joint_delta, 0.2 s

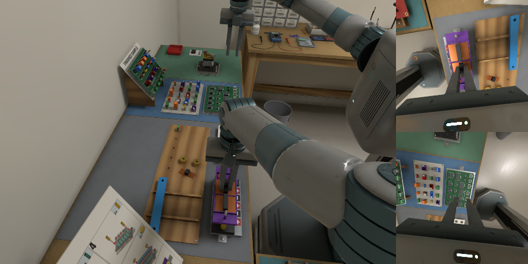R joints 106 54 -87 108 -77 101 -39, 557 -317 235, 1 1 -100, -100 -7 -1, 28. L joints 113 48 -121 121 -83 71 -19, 516 258 85, 0 0 -100, 100 7 0, 12. Torso joints 653. Base. Camera 539 695 669, 11 -74 -67, -98 -17 3

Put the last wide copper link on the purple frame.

R500500500499500500500500 L499500500499501500499511 B500500500
